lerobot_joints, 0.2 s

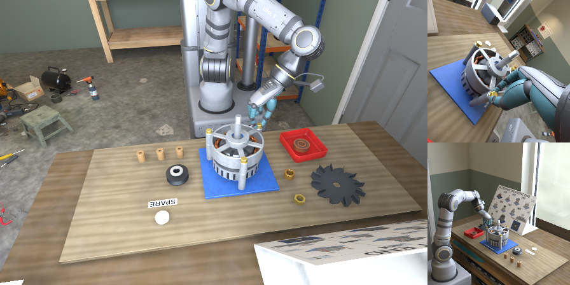R joints 17 8 46 103 -39 88 118, 417 60 129, 0 2 -100, 15 -99 -1, 2, tips 12 30 104, 14 50 105, 6 38 53. Torso joints 404. Base. Camera 913 -127 527, -74 10 -67, 14 99 -1
{"j1.pos": 17.1, "j2.pos": 7.7, "j3.pos": 46.2, "j4.pos": 102.5, "j5.pos": -39.1, "j6.pos": 87.5, "j7.pos": 117.9, "grip.pos": 2, "thumb_x.pos": 12.3, "thumb_y.pos": 29.5, "thumb_z.pos": 103.9, "index_x.pos": 14.2, "index_y.pos": 49.9, "index_z.pos": 105.1, "middle_x.pos": 5.8, "middle_y.pos": 37.6, "middle_z.pos": 53.3, "t1.pos": 404.1, "forward.pos": 0.0, "left.pos": 0.0, "turn_left.pos": 0.0}

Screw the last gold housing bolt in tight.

{"j1.pos": 14.6, "j2.pos": 13.7, "j3.pos": 45.6, "j4.pos": 97.1, "j5.pos": -39.8, "j6.pos": 96.3, "j7.pos": 128.3, "grip.pos": 0, "thumb_x.pos": 14.3, "thumb_y.pos": 42.2, "thumb_z.pos": 99.5, "index_x.pos": 15.0, "index_y.pos": 38.5, "index_z.pos": 100.5, "middle_x.pos": 5.8, "middle_y.pos": 37.1, "middle_z.pos": 53.5, "t1.pos": 404.2, "forward.pos": -0.1, "left.pos": 0.1, "turn_left.pos": 0.0}
